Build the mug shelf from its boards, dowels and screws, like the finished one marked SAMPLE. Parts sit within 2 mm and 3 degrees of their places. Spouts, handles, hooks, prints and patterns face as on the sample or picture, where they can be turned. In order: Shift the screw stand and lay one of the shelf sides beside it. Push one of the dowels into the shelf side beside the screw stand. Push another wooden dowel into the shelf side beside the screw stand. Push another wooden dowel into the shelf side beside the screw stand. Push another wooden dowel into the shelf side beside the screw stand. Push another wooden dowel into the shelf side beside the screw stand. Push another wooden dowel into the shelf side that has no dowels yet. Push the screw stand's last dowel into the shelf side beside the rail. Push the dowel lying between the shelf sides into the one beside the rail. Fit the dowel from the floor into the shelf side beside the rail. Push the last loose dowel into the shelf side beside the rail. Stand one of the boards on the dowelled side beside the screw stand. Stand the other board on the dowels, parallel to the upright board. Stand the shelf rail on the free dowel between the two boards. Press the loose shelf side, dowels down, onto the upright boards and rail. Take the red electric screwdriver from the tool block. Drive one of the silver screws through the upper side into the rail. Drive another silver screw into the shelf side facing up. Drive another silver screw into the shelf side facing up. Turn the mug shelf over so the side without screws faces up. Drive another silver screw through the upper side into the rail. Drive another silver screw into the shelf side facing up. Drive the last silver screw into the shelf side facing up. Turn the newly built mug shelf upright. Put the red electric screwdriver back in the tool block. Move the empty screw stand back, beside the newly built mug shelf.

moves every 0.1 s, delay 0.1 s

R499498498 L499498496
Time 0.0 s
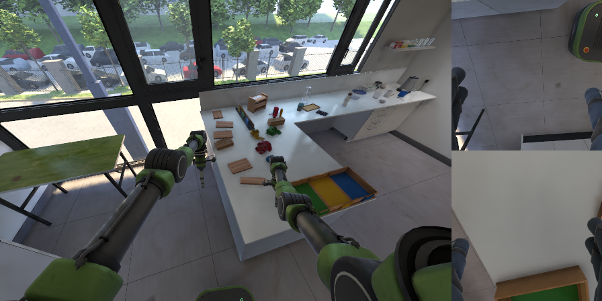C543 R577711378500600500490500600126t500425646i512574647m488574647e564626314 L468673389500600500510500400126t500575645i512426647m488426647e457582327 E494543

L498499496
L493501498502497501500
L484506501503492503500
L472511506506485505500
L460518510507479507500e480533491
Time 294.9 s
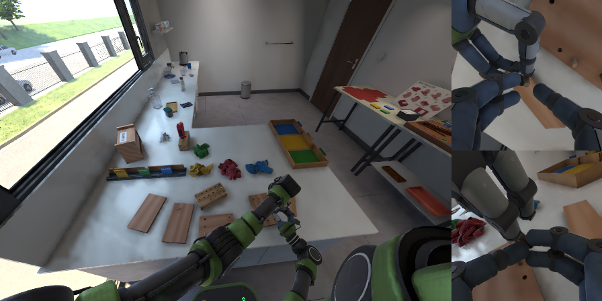C543 R577690346503510599595529494000t500493629i512508631m488505629e540652231 L575682347537593494442527577013t500516645i512485646m488486646e498625281 E494543

hold
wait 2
Lt500496500i500504500m500504500
Li500505500m500505500
Lt500496500
Lt500496500i500505500m500505500
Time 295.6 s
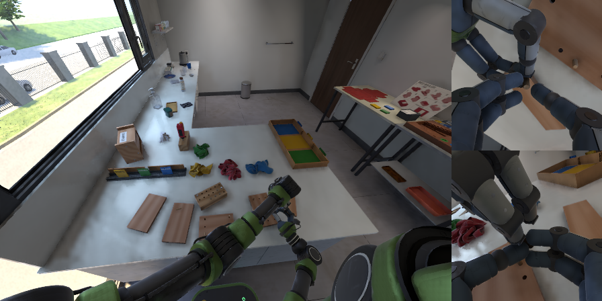C543 R577690346503510599595529494000t500493629i512508631m488505629e540652231 L576683347537593494442527577007t500513645i512488647m488489647e499624281 E494543

Lt500496500i500505500m500505500
Lt500496500i500505500m500505500
Lt500499499i500501499m500501499
Lt500498498i500503498m500501499
hold
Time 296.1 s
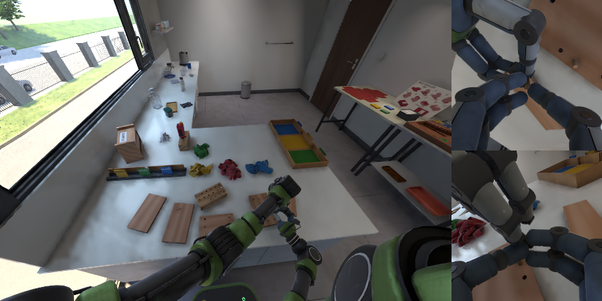C543 R577690346503510599595529494000t500493629i512508631m488505629e540652231 L576683347537593494442527577000t500510645i512491647m488495646e499624281 E494543

Lt500496499i500505499m500502500
hold
hold
Li500505498
hold
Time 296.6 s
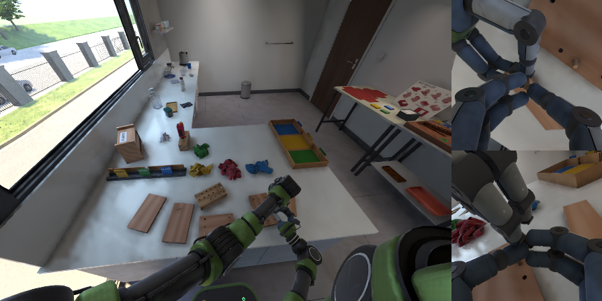C543 R577690346503510599595529494000t500493629i512508631m488505629e540652231 L576683347537593494442527577000t500509645i512491647m488496646e499624281 E494543

hold
Rt500501500i500497498
Rt500500499i500500501
Rt500498500i500502500m500502500
Rt500497500i500503500m500503500
Rt500495500i500504499m500505500
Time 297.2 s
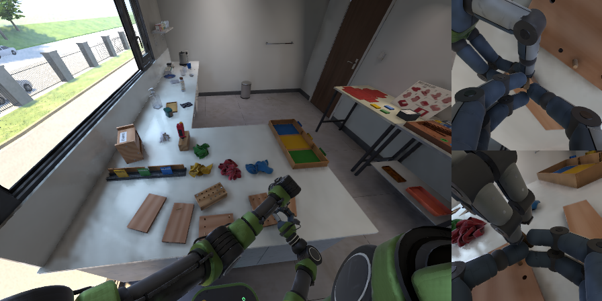C543 R577690346503510599595529494000t500493629i512509632m488505629e540652231 L576683347537593494442527577000t500509645i512491647m488496646e499624281 E494543

Rt500493500i500506499m500507500
Rt500494500m500507501
Ri500503500
hold
Rt500499501
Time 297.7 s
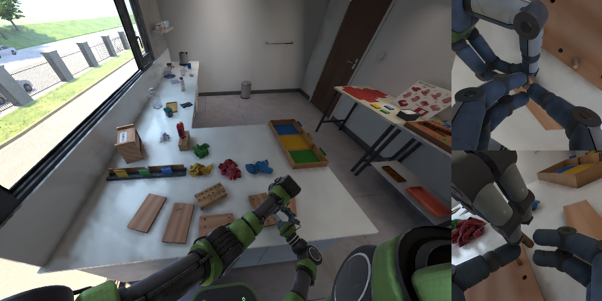C543 R577690346503510599595529494012t500485629i512515631m488513630e540652231 L576683347537593494442527577000t500509645i512491647m488496646e499624281 E494543

Rm500501501
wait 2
R499501496
R499502493
R498503486
R498502480
R498500471
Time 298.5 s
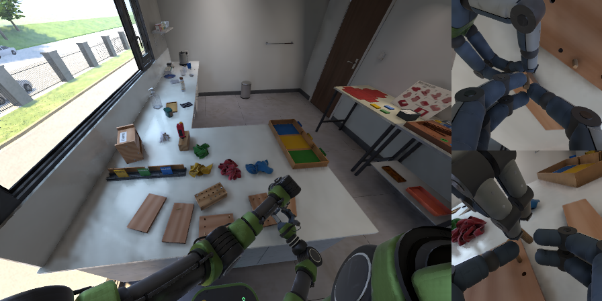C543 R576691345503510599595529494014t500484630i512515631m488515631e539652231 L576683347537593494442527577000t500509645i512491647m488496646e499624281 E494543

R499498463 L498499499
R502496457501501502500 L498501497501503502500
R507495455503503504500 L497504495502507505500
R520495458506507510500 L497506492503511507500
R533496462509511514500 L496508491503513509500
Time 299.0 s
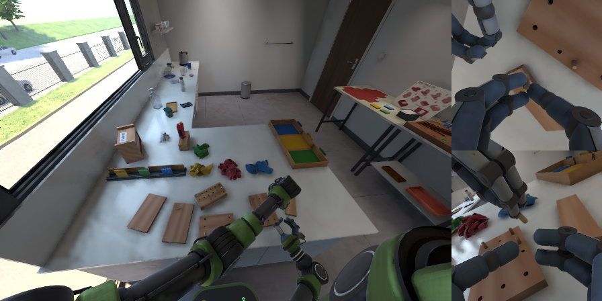C543 R577690330504509600595531494014t500484630i512515631m488515631e529650230 L575683347535594494444526579000t500509645i512491647m488496646e499624281 E494543

R540497469511513517500 L496508490503514509500
R539497474511513516500 L496509490503514510500
R531497481509511514500 L496509490503514509500
R523497486506508510500 L496509490503513510500
R513498492 L496508490503513509500
